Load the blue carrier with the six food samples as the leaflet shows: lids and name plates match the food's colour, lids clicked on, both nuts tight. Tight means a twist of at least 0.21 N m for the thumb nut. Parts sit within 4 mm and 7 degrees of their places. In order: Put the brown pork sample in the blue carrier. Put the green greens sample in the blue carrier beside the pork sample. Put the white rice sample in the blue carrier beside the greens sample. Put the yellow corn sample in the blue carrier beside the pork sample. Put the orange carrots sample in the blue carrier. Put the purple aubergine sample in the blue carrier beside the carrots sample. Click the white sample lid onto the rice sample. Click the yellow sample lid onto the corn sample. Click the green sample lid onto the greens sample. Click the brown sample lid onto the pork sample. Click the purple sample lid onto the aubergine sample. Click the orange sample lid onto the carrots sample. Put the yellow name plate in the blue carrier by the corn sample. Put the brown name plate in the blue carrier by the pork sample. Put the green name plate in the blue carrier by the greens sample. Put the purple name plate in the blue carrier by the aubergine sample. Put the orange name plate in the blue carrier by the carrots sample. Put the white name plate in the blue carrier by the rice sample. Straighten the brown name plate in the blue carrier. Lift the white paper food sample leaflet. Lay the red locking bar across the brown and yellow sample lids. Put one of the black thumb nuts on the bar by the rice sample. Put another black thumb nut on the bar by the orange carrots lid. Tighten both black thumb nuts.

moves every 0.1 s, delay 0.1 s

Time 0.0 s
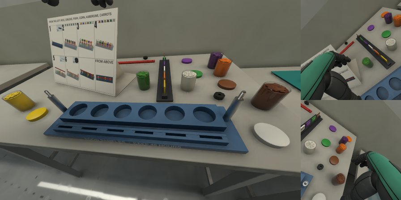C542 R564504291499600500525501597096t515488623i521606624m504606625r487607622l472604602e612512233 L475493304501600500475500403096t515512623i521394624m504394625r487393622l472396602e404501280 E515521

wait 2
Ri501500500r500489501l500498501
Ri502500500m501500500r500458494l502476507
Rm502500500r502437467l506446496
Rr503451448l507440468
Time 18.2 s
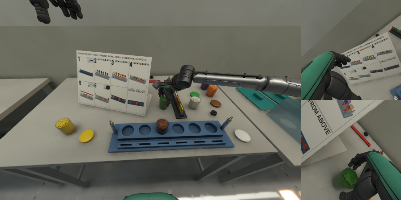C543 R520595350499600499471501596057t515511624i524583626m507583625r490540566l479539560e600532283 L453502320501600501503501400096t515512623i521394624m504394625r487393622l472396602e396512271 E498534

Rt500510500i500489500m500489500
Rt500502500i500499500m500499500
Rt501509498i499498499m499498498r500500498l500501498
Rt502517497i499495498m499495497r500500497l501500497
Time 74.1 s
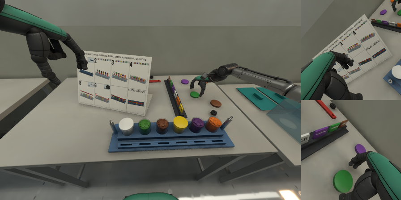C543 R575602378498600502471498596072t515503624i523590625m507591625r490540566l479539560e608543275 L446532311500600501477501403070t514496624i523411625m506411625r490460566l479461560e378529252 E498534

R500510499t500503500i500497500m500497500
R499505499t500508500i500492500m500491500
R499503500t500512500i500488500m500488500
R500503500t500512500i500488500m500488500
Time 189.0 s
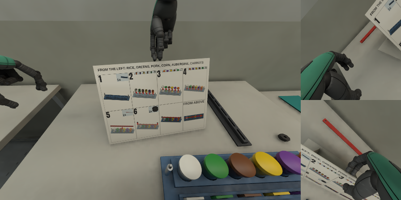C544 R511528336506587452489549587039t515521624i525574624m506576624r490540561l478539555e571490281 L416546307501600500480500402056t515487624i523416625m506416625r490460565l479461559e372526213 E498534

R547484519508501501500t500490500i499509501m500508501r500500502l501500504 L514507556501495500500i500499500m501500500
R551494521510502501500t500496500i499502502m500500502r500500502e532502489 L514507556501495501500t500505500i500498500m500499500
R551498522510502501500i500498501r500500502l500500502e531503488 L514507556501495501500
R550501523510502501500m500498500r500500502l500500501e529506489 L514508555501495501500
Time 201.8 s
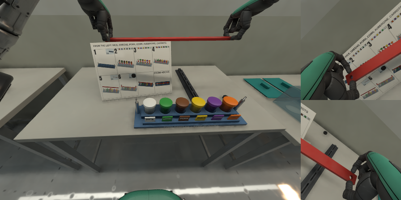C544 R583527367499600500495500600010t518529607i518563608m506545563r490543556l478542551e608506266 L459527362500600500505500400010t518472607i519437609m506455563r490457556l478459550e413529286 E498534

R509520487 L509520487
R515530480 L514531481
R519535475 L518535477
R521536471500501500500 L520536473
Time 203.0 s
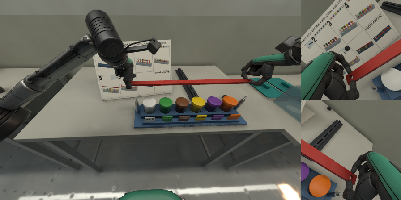C544 R604562336498600500497500600010t518529607i518563608m506545563r490543556l478542551e628534232 L481562332500600501504501400010t518472607i519437609m506455563r490457556l478459550e408550282 E498534

R507524490 L506524491
R502514496 L502514497
R501505499
L500500500
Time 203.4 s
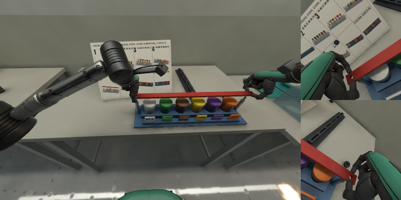C544 R608572331498600500497500600010t518529607i518563608m506545563r490543556l478542551e628539225 L485572327500600500504500400010t518472607i519437609m506455563r490457556l478459550e408555281 E498534

hold
hold
R500503501498501500500 L499502502498500500500
R499506502496501500500 L498505503496500500500
R499509502 L498508502
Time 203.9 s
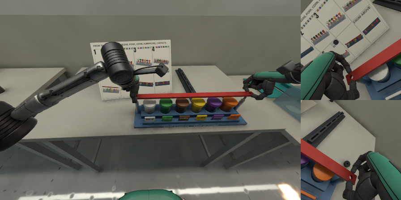C544 R608573331498600499497501600010t518529607i518563608m506545563r490543556l478542551e628539226 L485573327500600499504499400010t518472607i519437609m506455563r490457556l478459550e409555281 E498534

R500510501 L499509501
R500510499 L500510499
R500509499 L499510499
R500510500 L499510500
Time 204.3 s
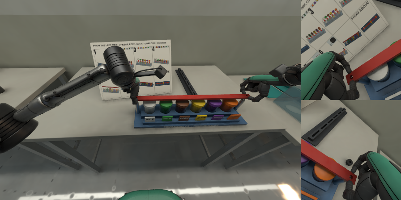C544 R608578331498600496498504600010t517529607i518563608m506545563r490543556l478542551e628538227 L484577328499600497504497400010t518472607i519437609m506455563r490457556l478459550e408557280 E498534

R500510500 L499510500
hold
L500502499
R500500500
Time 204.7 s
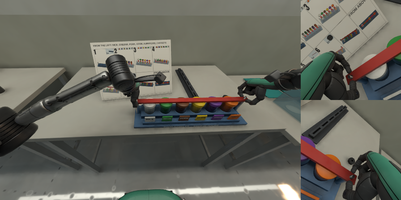C544 R608581331498600496498504600010t517529607i518563608m506545563r490543556l478542551e628539226 L484580328500600497503497400010t518472607i519437609m506455563r490457556l478459550e408558279 E498534

R500500500e499503501
Re499505500
hold
hold
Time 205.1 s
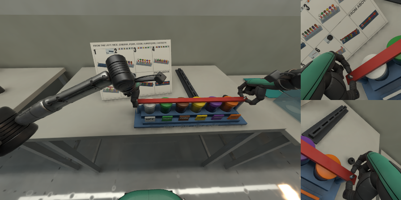C544 R608581331498600496498504600010t517529607i518563608m506545563r490543556l478542551e628540226 L484580328500600497504497400010t518472607i519437609m506455563r490457556l478459550e408558280 E498534

hold
Rt499502499i501493497 Lt499498499i500507497
R500499500t500501499i501498499 L499499500t500499499i500502499
Rt500499500i500501500 Lt500501500i500499500
R500497500 L499497500t500502500
R500488500t499498500i499502500 L500485500t500502500i500498500
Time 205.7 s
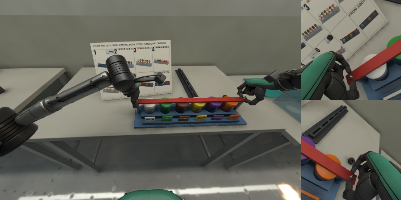C544 R608581331498600496498504600011t518528607i518564609m506545563r490543556l478542551e628540227 L484580328500600497504497400012t518472607i518436609m506455563r490457556l478459550e408558280 E498534

R500479502t500499500i500500499 L500470500t500503500i500497500e503484508
R502477510501499500500t500497500i500504500m500499503r500499502l500499501 L497455500t499506500i499492499m500501504r500501504l500501501e500471509
R503482520t499492499i499509499m500500506r500500504l500498504 L492447500t498508500i498490499m500502507r500501503l500502505e494457507
R504493532501499500500t499491500i499511500m500500506r500498505l500499503 L487445499t498505499m500502507r500502507l500501504e487448501
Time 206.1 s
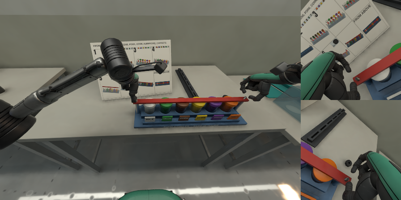C544 R608574333498600496497503600014t517526607i518566608m506544564r490543557l478541552e628538229 L484569328500600497504497400017t518476607i518432609m506456564r490458556l478459551e408552282 E498534

R504505540501499500500t499494500m500500506r500499503l501499506 L481448499500500500500i499497499m500500506r500501504l501501506e483447494
R505516542502499499500m500499505r500500502l501499504 L475449499501500500500m500499504e481456488
R505522539m500499504r500500502l501499504 L470452499m500499503r500500502l501500504e481465484
R504526529502500500500r500500502 L465456498r500500502l500500502e479472480
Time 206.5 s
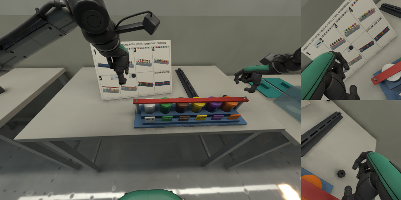C544 R611576350498600498496502600027t516517607i516576608m506543572r490542562l479539558e625527245 L475544327500600498504498400025t516481606i516426607m506457573r490459563l479461558e400528278 E498534

R502525518502500500500m500500501r500500502l500500501e495503516 L460459498r500500502e479480478
R501517508r500500502 L456464498501500500500r500500502
R501507502 L454470498
Rr500499501 L458483498
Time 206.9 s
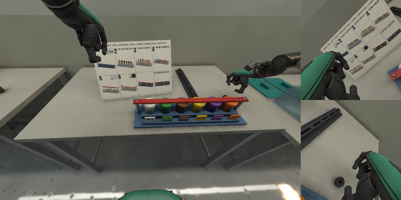C544 R612584357499600499496501600027t516517607i516576608m506543574r490541564l479539560e623528250 L460530327500600499504499400025t516481606i516426607m506457574r490459565l478461559e393523271 E498534

Rr500499501 L465493498
L480499499
L493500500
hold
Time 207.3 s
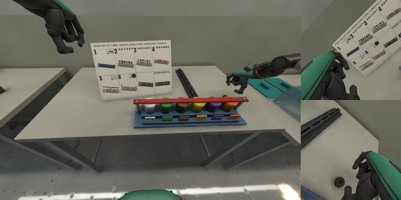C544 R612585357499600500496500600027t516517607i516576608m506543574r490540566l479539560e624528250 L446525326500600499503499400025t516481606i516426607m506457574r490459566l478461559e387524264 E498534

hold
L500500500501500500500
Rt501498503i500503505m500500504
Rt502491512i501512514m499505522
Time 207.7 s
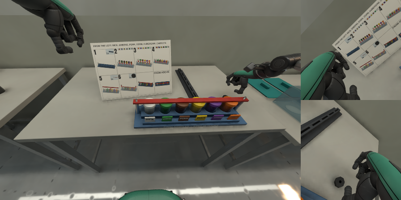C544 R612585357499600500496500600027t516517607i516577608m506543574r490540566l479539560e623528249 L446526327500600500504500400025t516481606i516426607m506457574r490459566l478461559e386524264 E498534

Rt501481516i504522515m498527543
Rt498475511i506522509m500552543
Rt499482504i505511503m501554525
Rt499490500i503502501m502533506
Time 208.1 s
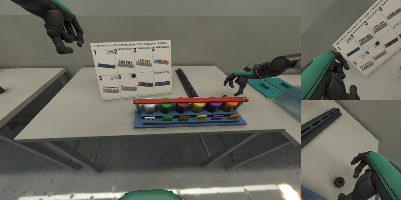C544 R612585357499600500496500600082t516494624i521602625m505581623r490540566l479539560e623528249 L446526327500600500504500400025t516481606i516426607m506457574r490459566l478461559e386524264 E498534

Rt499496499i502503499m501516500
Rt499498500i501503499
hold
hold
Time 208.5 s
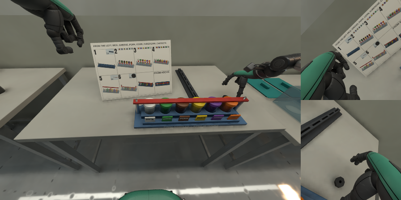C544 R612585357499600500496500600096t515487623i524606624m506606625r490540566l479539560e624528249 L446526327500600500504500400025t516481606i516426607m506457574r490459566l478461559e386524264 E498534

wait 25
R500504500t500507501i500496501m500498500
R500509500t500513501i500489501m500493500
R500513500501500500500t500516501i500485501m500488500
R501513500t500514500i500487500m500488500
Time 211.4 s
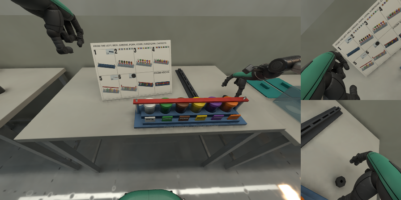C544 R612588357499600500496500600081t515500624i523594625m506599625r490540566l479539560e623529250 L446526327500600500504500400025t516481606i516426607m506457574r490459566l478461559e386524264 E498534

R501513500t500514500i500488500m500488500
R500513500t499513500i500488500m500488500
R499516500t500506500i500490500m500488500
R500518500t500505500m500488500
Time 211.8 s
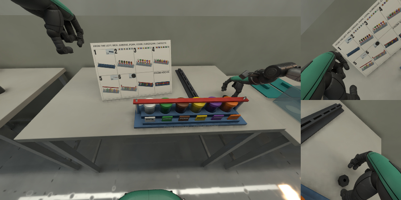C544 R612593357499600500496500600053t515514624i523581625m506585625r490540566l479539560e623530250 L446526327500600500504500400025t516481606i516426607m506457574r490459566l478461559e386524264 E498534

R500514500t500508500i500492500m500488500
R499509500t500510500i500488500m500488500
R499504500t500509500i500488500m500488500
Rt500509500i500488500m500488500
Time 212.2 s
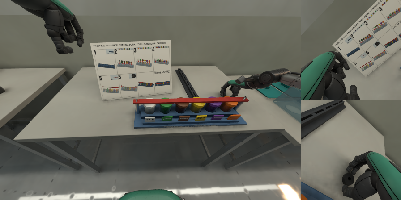C544 R612598357499600500496500600031t515523624i523569625m506570625r490540566l479539560e623531251 L446526327500600500504500400025t516481606i516426607m506457574r490459566l478461559e386524264 E498534

Ri500495500m500495500
Rt500502499i500499499m500499499
Rt501509497i499498498m500496497r500500498l500500498
R500499500t501516495i499494497m500493496r500500497l501500497
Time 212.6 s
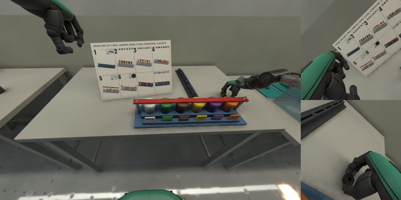C544 R612599357499600500496500600025t515525624i524564625m506566625r490540565l479539559e623531251 L446526327500600500504500400025t516481606i516426607m506457574r490459566l478461559e386524264 E498534

R498486499500499500500t501517496i499493498m500492497
R493472498i499492498m500491497r500500497l501501497
R480465495500498500500r500500497
R467465491500498500500l500500498
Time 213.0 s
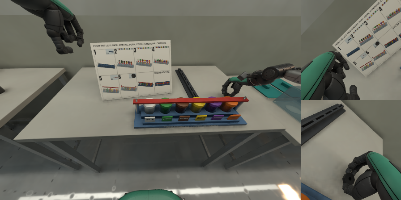C544 R608590356499600501494499600023t516526624i524563625m507565625r490540561l479540555e624530249 L446526327500600500504500400025t516481606i516426607m506457574r490459566l478461559e386524264 E498534

R457470489500497500500m499491497r500500497l500500498e502493496
R452475489500497500500e500492500
R450480488499497500500r500501497l500501498e497492504
R449483488499497500500e496492506
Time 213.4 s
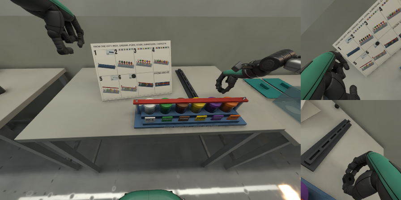C544 R589579352499600500490499600023t516526624i524563625m506565625r490541558l479540553e624528249 L446526327500600500504500400025t516481606i516426607m506457574r490459566l478461559e386524264 E498534

R448485487500497500500e495490509
R448487487500497500500r499501499l500501499
R447488487500497500500
R447490487499497501500
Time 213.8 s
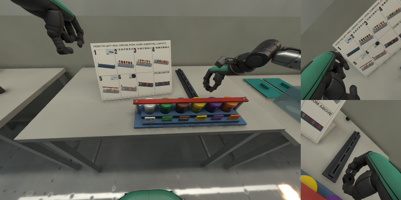C544 R567574347499600500486500599023t516526624i524563625m506565625r490542557l478541551e621523253 L446526327500600500504500400025t516481606i516426607m506457574r490459566l478461559e386524264 E498534

R447490487499497501500r500502499e488484518
R447491487500497500500
R447492487500497500500
R447492487500497500500
